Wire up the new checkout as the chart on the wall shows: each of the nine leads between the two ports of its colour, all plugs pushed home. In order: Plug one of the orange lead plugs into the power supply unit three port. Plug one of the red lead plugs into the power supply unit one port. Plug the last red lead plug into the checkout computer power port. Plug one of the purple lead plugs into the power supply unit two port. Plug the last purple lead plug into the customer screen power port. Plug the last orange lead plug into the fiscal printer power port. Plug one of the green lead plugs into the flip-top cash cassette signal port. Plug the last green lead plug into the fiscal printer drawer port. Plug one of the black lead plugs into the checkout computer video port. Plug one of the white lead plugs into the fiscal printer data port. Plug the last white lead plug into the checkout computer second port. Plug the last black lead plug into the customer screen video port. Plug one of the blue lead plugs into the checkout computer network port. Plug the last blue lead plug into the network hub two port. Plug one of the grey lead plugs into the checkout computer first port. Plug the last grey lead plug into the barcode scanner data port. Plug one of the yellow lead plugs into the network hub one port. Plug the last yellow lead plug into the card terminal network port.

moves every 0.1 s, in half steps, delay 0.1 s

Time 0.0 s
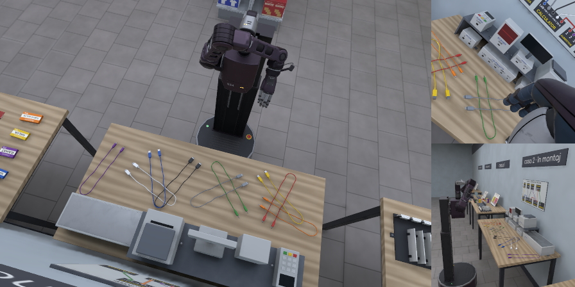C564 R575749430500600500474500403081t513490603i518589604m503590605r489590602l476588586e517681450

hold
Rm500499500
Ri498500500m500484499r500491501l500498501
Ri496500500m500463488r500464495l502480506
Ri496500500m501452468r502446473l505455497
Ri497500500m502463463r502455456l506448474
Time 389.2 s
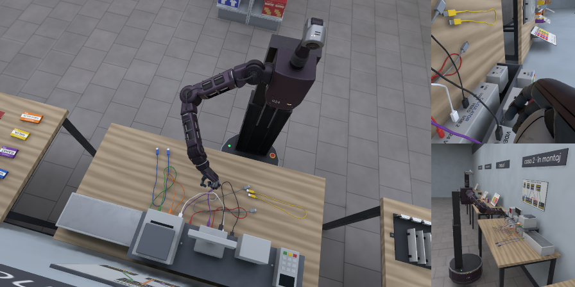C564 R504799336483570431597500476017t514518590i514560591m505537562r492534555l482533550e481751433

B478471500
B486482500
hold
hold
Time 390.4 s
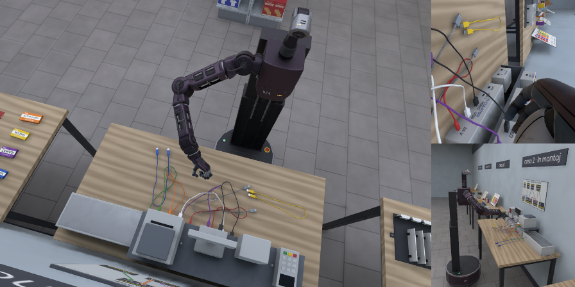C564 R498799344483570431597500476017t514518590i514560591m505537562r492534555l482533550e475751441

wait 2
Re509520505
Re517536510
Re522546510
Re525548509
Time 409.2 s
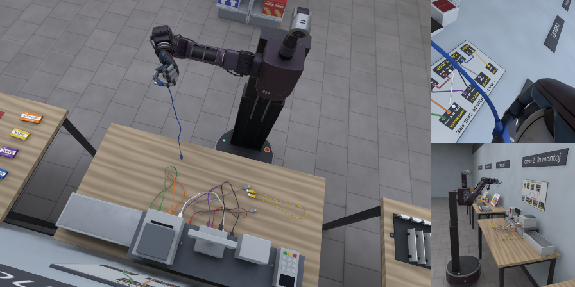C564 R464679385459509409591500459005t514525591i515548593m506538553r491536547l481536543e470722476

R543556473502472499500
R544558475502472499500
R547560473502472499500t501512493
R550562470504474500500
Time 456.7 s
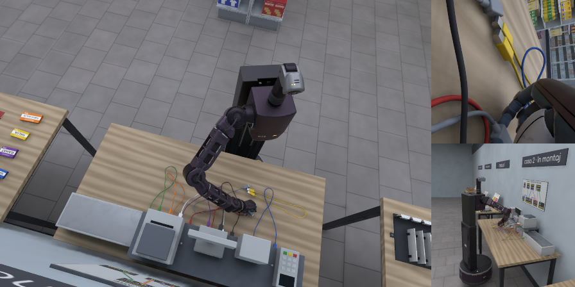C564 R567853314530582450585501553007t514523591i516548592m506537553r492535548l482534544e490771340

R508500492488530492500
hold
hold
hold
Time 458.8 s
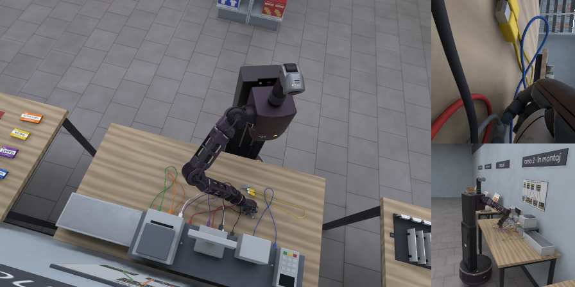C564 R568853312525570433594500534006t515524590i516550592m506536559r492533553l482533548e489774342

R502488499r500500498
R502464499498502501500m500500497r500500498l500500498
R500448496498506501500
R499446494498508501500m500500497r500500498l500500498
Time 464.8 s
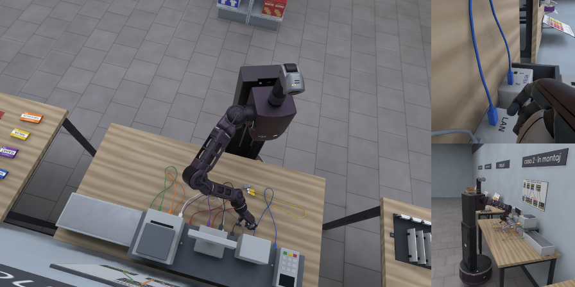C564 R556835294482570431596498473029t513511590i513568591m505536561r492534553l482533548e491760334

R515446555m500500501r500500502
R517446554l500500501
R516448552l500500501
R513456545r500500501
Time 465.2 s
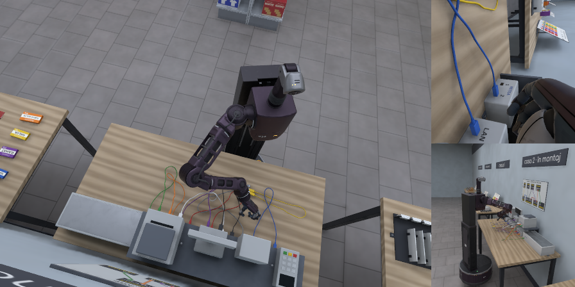C564 R559824306482570431596498473029t513511590i513568591m505536562r492533555l482532550e488756335

R508472529
hold
hold
hold
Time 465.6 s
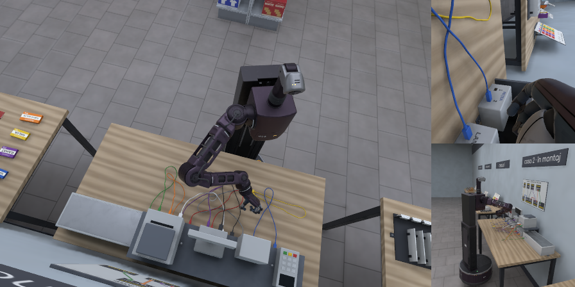C564 R559821308482570431596498473029t513511590i513568591m505536562r492533555l482532550e488756335

hold
hold
R504498500
hold
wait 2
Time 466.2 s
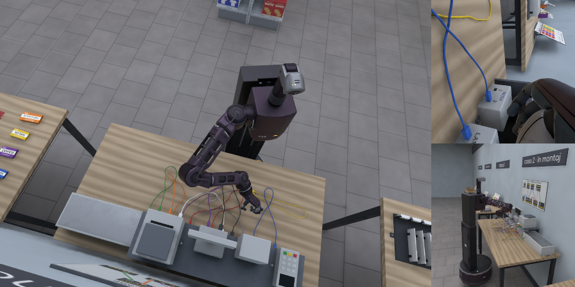C564 R560821308482570431596498473029t513511590i513568591m505536562r492533555l482532550e488756335

hold
R503492501e501488497
R503476501e501472497
R503458501e500458500
R501446502e498448501
R501442502e496444500
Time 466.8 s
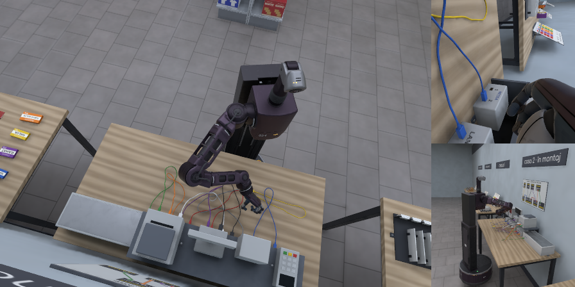C564 R560815308482570431596498473029t513511590i513568591m505536562r492533555l482532550e488748335

R501446502e498448501
R501450502e498450501
R503452501e498452501
R503454501e500454500
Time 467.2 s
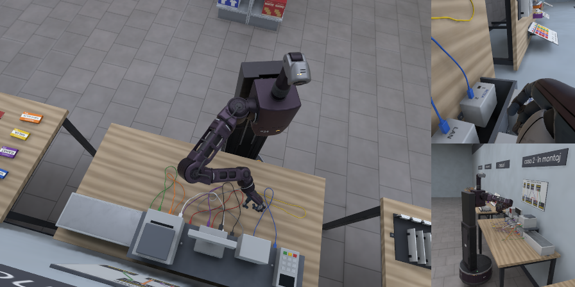C564 R560805308482570431596498473029t513511590i513568591m505536562r492533555l482532550e488738335

R503464501e503462501
Re500476500
R503494501
hold
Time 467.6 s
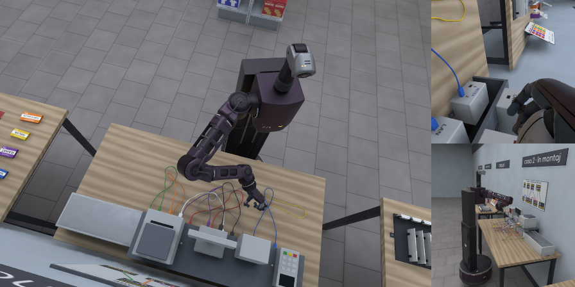C564 R560799308482570431596498473029t513511590i513568591m505536562r492533555l482532550e489733334

hold
R501498502
hold
R501500502500494500500t501505500i501495500
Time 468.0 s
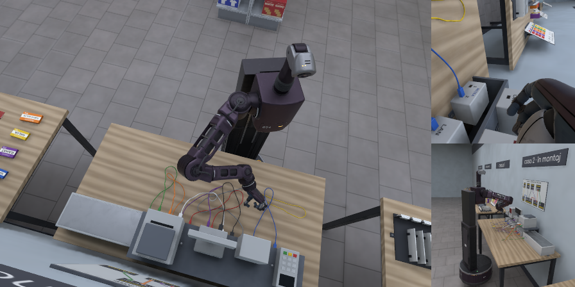C564 R560799308482570431596498473029t513511590i513568591m505536562r492533555l482532550e488732334

R503506501500482500500
R503510503503470501500
R503512503504464500500t500503500i500496500
R503512503504464500500
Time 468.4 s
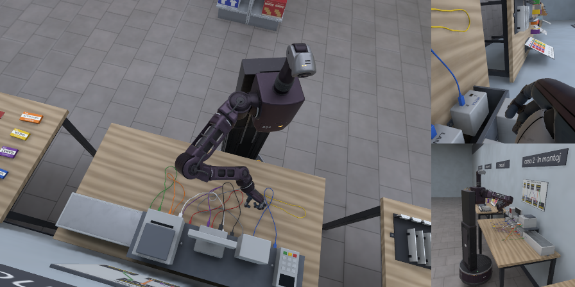C564 R560801308494571430599499490021t514516590i514563591m505536562r492533555l482532550e486730336

R503512503503464501500i500498500
R503512503503464501500i501497499
R503512503503464501500t500499500i500500501
R503512503505464502500t500501500i500501500
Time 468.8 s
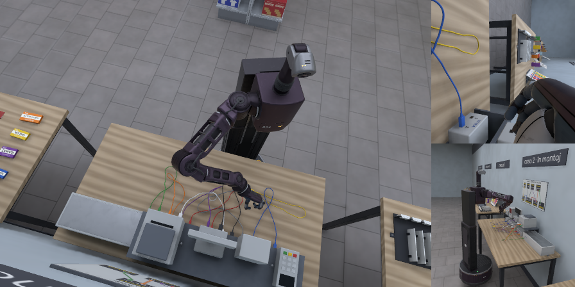C564 R561803308511572432599499515019t514517591i514560591m505536562r492533555l482532550e483728338

R502512504505464502500
R501512508505462502500t500501500
R500514515506462504500
R501516522509462505500
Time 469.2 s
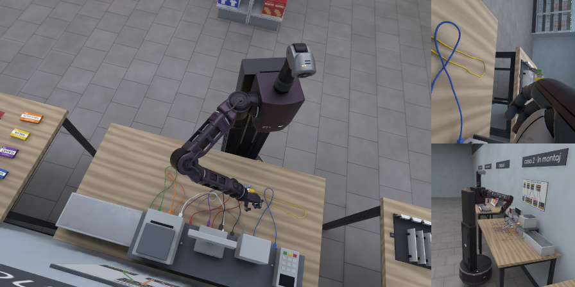C564 R562806310526575439592500540019t513518591i514562591m505536562r492533555l482532550e482728339

R500518526511462504500
R500518526509464507500e499522507
R499518527509464507500e502520504
R499518527509462507500e509516496
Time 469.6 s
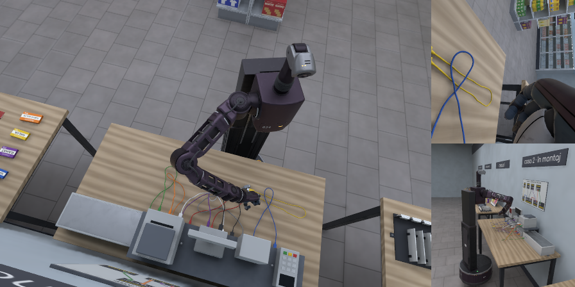C564 R562810315537580452579500562019t513518591i514562591m505536562r492533555l482532550e482732340

R500516526509462507500e512512493
R502516525508462509500
R502518525507462510500
R500518526507462510500
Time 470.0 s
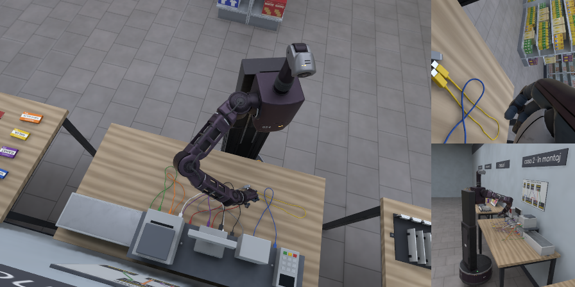C564 R561814321543584468560500580019t513518591i514562591m505536562r492533555l482532550e485734337

R500518526507464510500
R501518528505464511500e526514484
R500518526505462511500
R499518527505462511500
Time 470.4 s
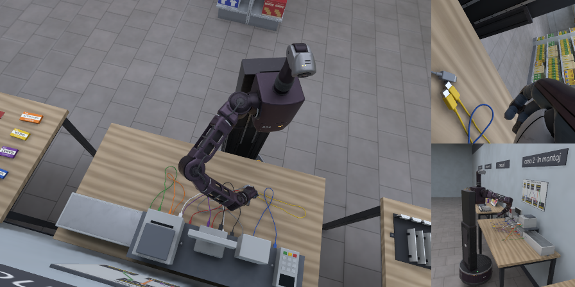C564 R561818327543588482537500593019t513518591i514562591m505536562r492533555l482532550e490736334

R499520529503462512500
R498522531503462512500
R496526532501462513500
R494530535501462513500
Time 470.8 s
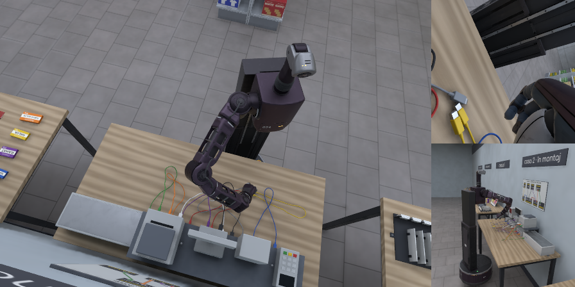C564 R560823333539592495512500599019t513518591i514562591m505536562r492533555l482532550e497738330

R493532540501462513500e533520490
R491534541498462512500
R490534542498460512500e531526495
R491532539498462512500e528528499
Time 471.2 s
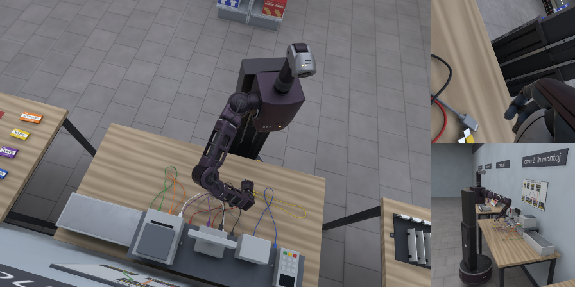C564 R558829340532595504485501599019t513518591i514562591m505536562r492533555l482532550e504742329

R492528536498466512500
R496524530497472508500
R497516523498480505500
R497510514497490503500
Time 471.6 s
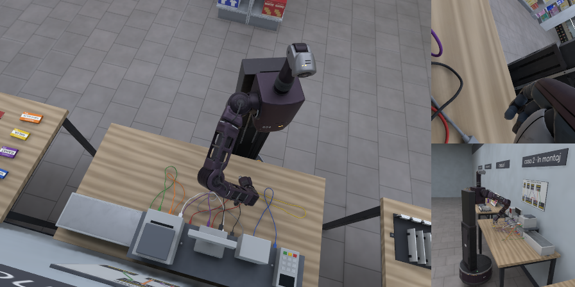C564 R556834347525596509465500594019t513518591i514562591m505536562r492533555l482532550e509746328

R499504507499496503500
hold
hold
hold
R505524502500504500500t500501500i500499500
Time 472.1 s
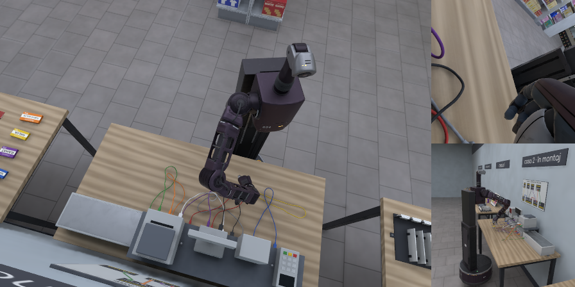C564 R556835347524597509463500593019t513518591i514562591m505536562r492533555l482532550e510747328

R509550505500508500500t501505499i501495499m500500499r500500499l500500499
R510566509500510500500t500502500i500498500m500501500r500501500l500501500
R510566509498510501500t501506498i501494498m500500498r500501498l500501499
R507560506498508501500t500498501i499501501m500500501r500500501l500500501e524538516
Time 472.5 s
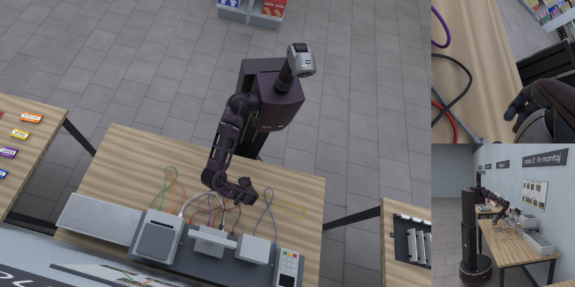C564 R557845348525597508468500595014t514521590i514559591m505537562r492534555l482533549e513755332

R503548503
R508528503t500497501
R513510505
R518500505
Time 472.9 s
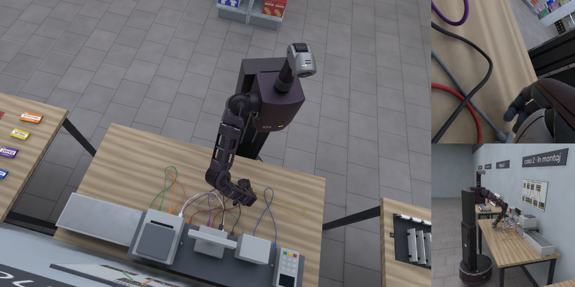C564 R558853349525597507471500596016t514519591i514559592m505536563r492534556l482533550e517760333

R516498506
R511498504
R505500502
hold
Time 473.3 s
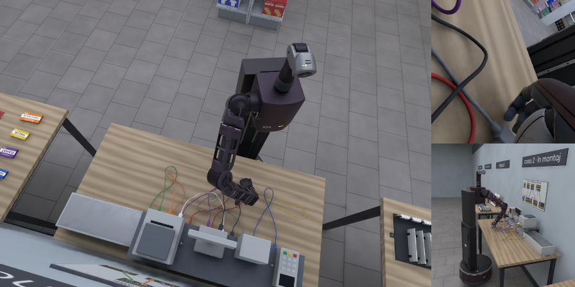C564 R560853349525597507471500596016t514519591i514559592m505536563r492534556l482533550e518760333

hold
hold
Rt500505500i500495500
hold
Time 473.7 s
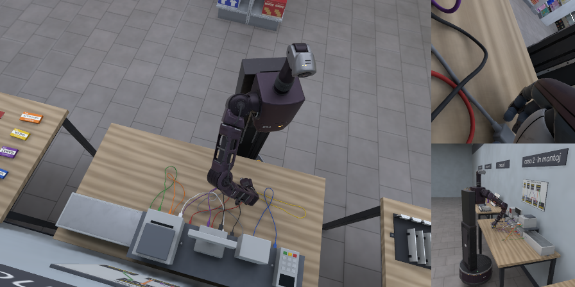C564 R561853349525597507471500596015t514520591i514559592m505536563r492534556l482533550e518760333

Ri500495500
Ri501495500
Ri501495500
Rt500499500i501495500
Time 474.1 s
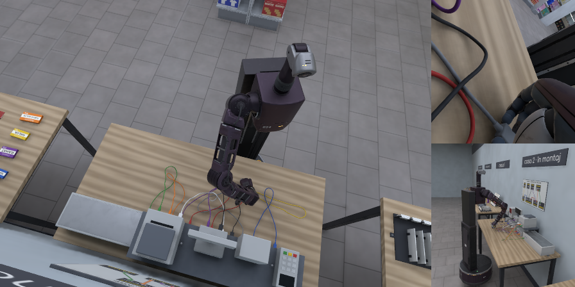C564 R560853349525597507471500596008t514524591i515553592m505536563r492534556l482533550e518760333

Ri500499499
Rt500502499i500498498m500500499r500500499l501500499
Rt501505497i501496497m500500497r500500497l501500498
Rt501506497i501495497
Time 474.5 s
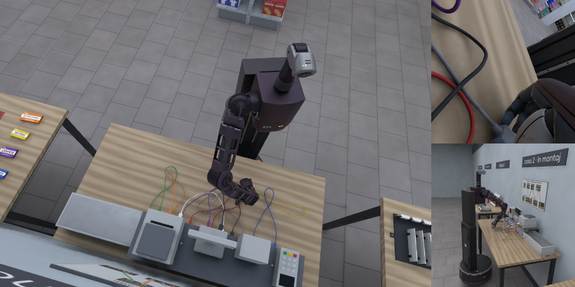C564 R560853349525597507471500596007t514524590i515551591m505536562r492534555l482533549e518760333

Ri501495498m500500497l501500498
Rt500506499i501493498m500500497r500500498l501500498
R501498506501512497500r500500498
R497498519503530492500t500506498i501493497m500500497r500500498l500500498
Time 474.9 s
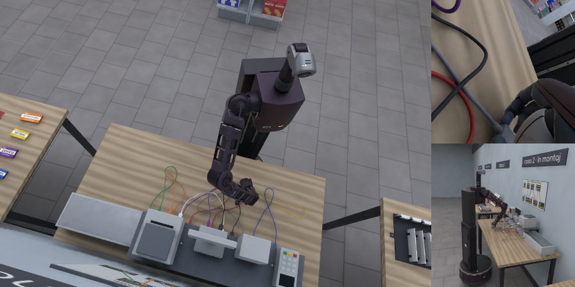C564 R561853350525597507473500596006t515525590i516551592m505537558r492534552l483533547e517760334

R495500533503550486500r500500498l500500498
R493500540500564480500e412506543
R495500544499574477500m500500498r500500498l500500498e402506555
R496500541495580474500e401510573
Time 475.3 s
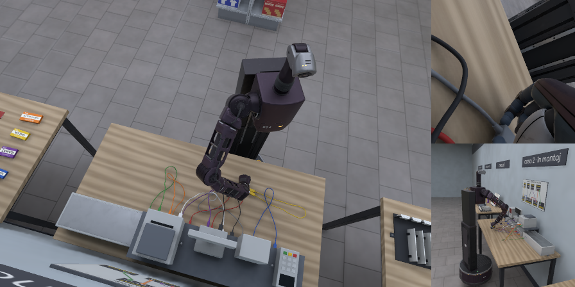C564 R560853356537593495513500599006t514525590i515551592m505537556r492533550l483533545e501761341

R498500536491582474500e405514589
R499500529486582473500m500501498r500501498l500501499e416520604
R505500517485578476500e433528616
R508500503482572479500e450538637
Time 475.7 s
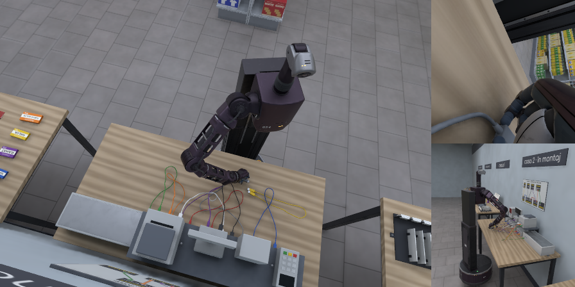C564 R560853361542584466563500577006t514525590i515550592m505537553r492534548l482533544e485765360

R507500495483554486500
R503500497488528492500
R503500497495510498500r499501499l500501500
hold
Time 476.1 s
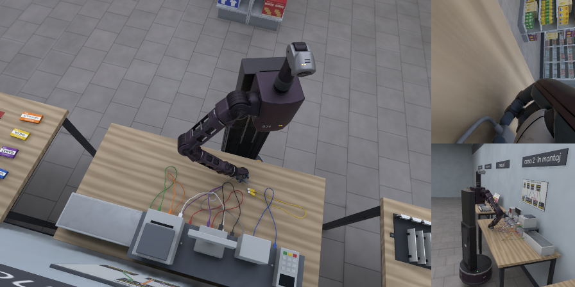C564 R560853360537578450580500560006t514525590i515550592m505538553r492534548l482534543e482769375

R504500498
hold
R506500499497502497500t501503499i501496499r500501500
R508500499490510491500t500501500i500499500r501500500
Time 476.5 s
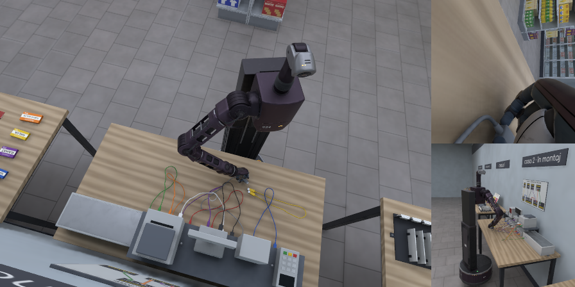C564 R561853359537577449581500559006t514525590i516551592m505538553r491535547l482535543e482770376

R508500499486512487500t500498500i500501500r500499500
R503502501484510489500r500499500e513528606
R498502501486504493500
Rt500501500i500502500
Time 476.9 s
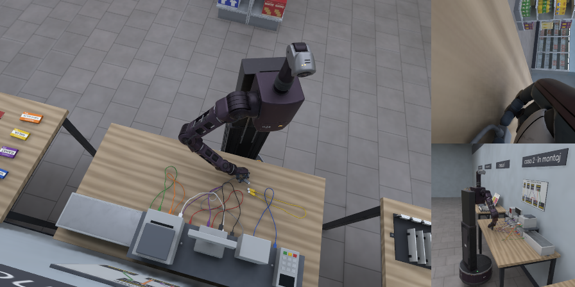C564 R561853359539570440584500555009t514523590i516552592m505538553r492534547l482535543e484775394

Rm500500501r500500501l500499501
hold
hold
Rt500496500i499505500m500500501
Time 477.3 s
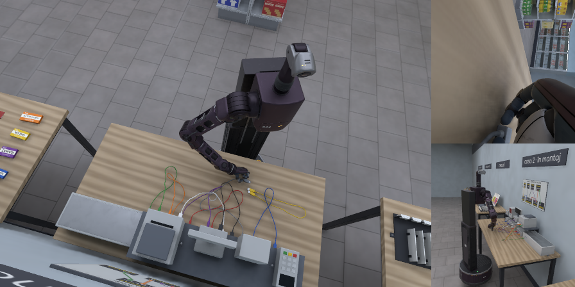C564 R561853359540569439584500555009t514524590i515553592m505538554r492534548l482534544e484775395

Rt500492501i499508500m500499504r500500503l500500502
Rm500500505r500499503l500500503
Rt500496500i499504500m500500505
Rm500500505r500500502
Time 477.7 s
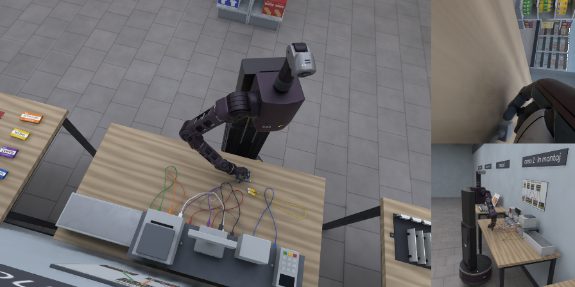C564 R561853359540569439584500555020t514517591i514561592m505537559r492534551l481534547e484775395

Rr500500502l500500501
Rl500500501
R504500498500488500500m500500501r500500502
R503500497500474500500r500500502l501500501e501502482
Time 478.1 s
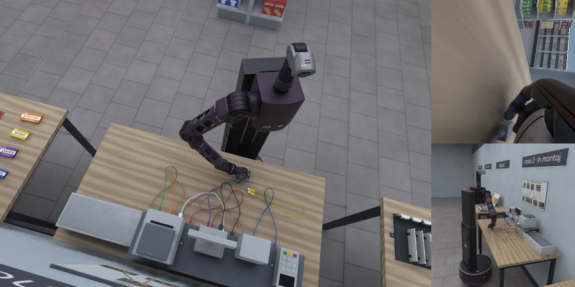C564 R561853359541569440582500557019t514517591i514561592m505537562r492534553l481534548e484775395

R503500497501466502500l501500501
R503500497501464502500r500500502
R501500497501464502500r500500501l500500501
R501500497500464500500
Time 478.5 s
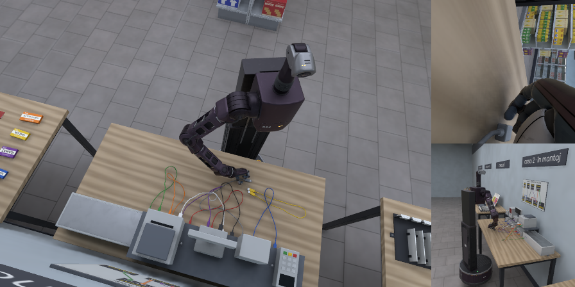C564 R561853359554569452567500575019t514517591i514561592m505537562r492534555l482534549e484775388

R503500497500466500500
R505500496500464500500
R505500496503464501500
R504500494501466502500
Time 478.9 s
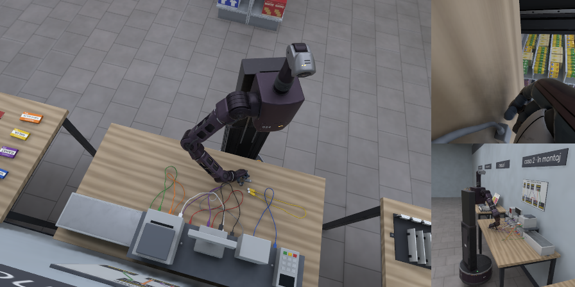C564 R562853359564569466547500588019t514517591i514561592m505537562r492534555l482534549e487776381

R503500497501478502500l500499501
R502498499500490500500
R501500502
hold
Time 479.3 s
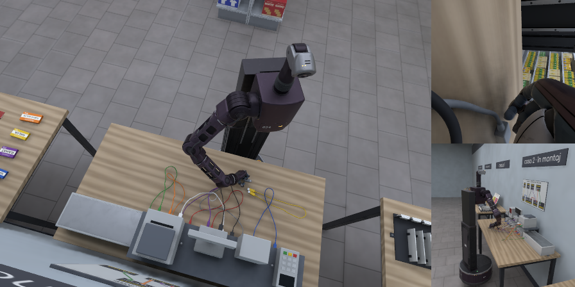C564 R562852359567569473537500593019t514517591i514561592m505537562r492534555l482533550e488776378

hold
R505500502500492500500t501505500i501495500l501500500
R508500503500482500500
R508500503501478502500i500495500
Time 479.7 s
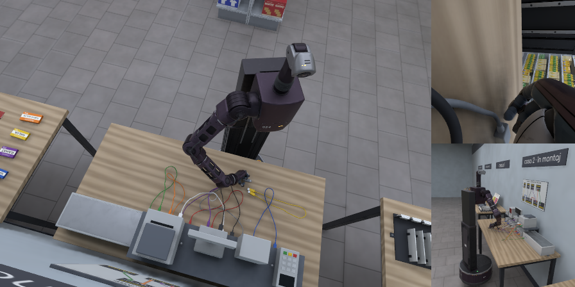C564 R563853359568569477532500595015t514520591i515558592m505537562r492534555l482533550e489777377

R507500501501480502500t500503500i500495500
R507500501500486500500i500495500
Rt500499500i501495500
Rt500496500i501494500
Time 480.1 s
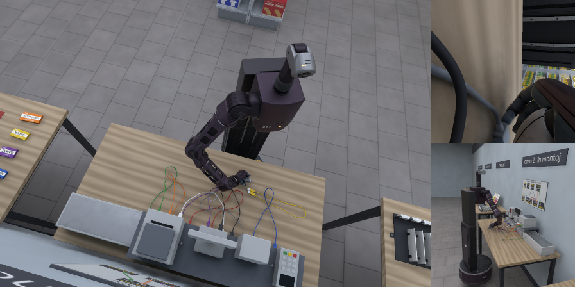C564 R564853360570569484522500597009t514523591i515553592m505537562r492534555l482533550e491777374

R500496500500502500500i501495500
R501470497500510500500i500494500
R501442497500518500500i500494500e457466506
R501426493500524500500i501494499e449458507
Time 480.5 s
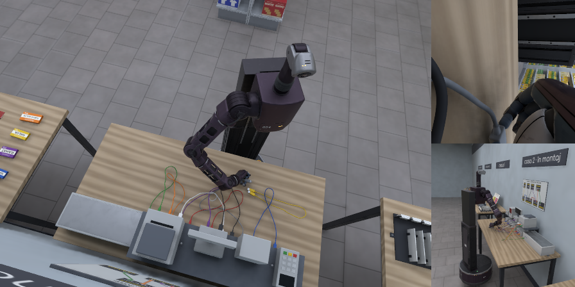C564 R564847359569570479528500596010t514519591i515547593m505537562r492534555l482533550e487774375

R502426488500526500500t500506498i501495496
R504432479500530500500t501517494i503488490m500500498r500500498l500500498
R504436470500532500500t502525488i504482483m500500497
R506442463502534499500t503524487i506478480r500500497
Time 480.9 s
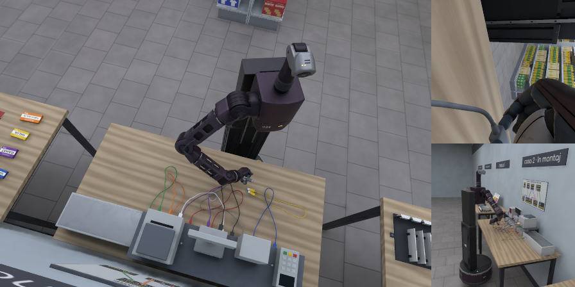C564 R564833355563570466547501588007t515523591i515548593m505537560r492534554l482533549e479767377

R505444456499534498500t502525485i506475478m500500497l501500498
R506448454499534498500t502524485i506474477m500500497r500500498
R506448454499534498500r500500498l501500498
R508446453500536500500m500500497r500500498l500500498
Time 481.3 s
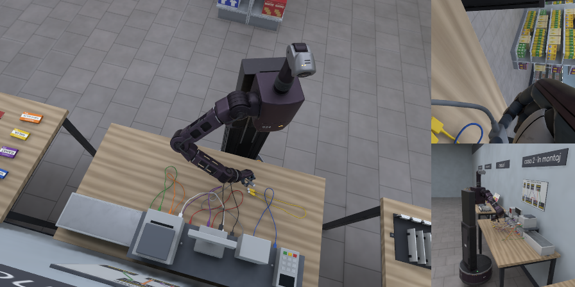C564 R564823345554570452566500575006t516524592i515548594m505537557r492533552l483533547e475762376

R506446449500536500500
R508448442500536500500m500500498r500500498l500500498
R507450436500536500500i507473475m500500498r500500498
R508450433500536500500
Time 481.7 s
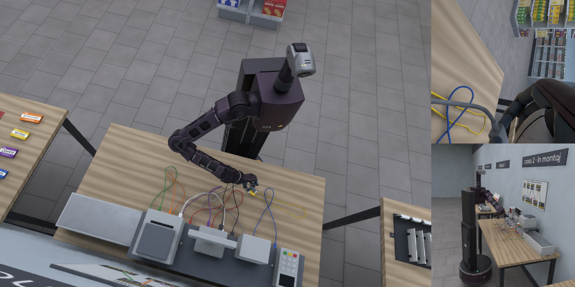C564 R564812334540570441583500556006t516524592i515548594m505537554r492533549l482533545e474761375

R507450430500538500500
R507454430500538500500
R505460430500536500500
R504468433498534501500
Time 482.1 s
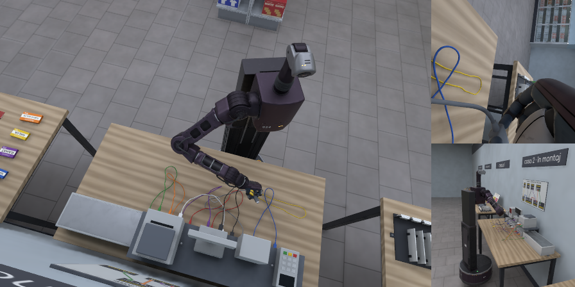C564 R565803319524570433594500534006t516524592i515548594m505537553r492533549l482533544e478766375

R505478435498534501500
R503486437500532500500
R502492440500532500500
R501496443500530500500
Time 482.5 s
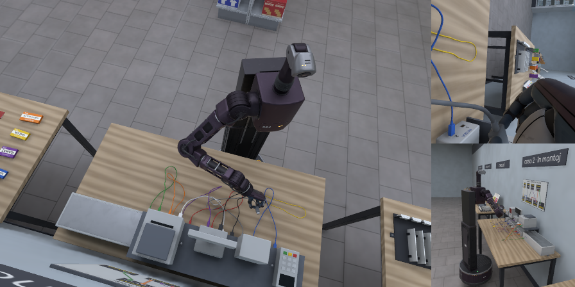C564 R565800306509570429599500512006t516524592i515548594m505537553r492533549l482533544e486773373

R500500444498532501500
R498506444498532501500e553536497
R496512445498534501500e556536500
R494516450500530500500e552530499
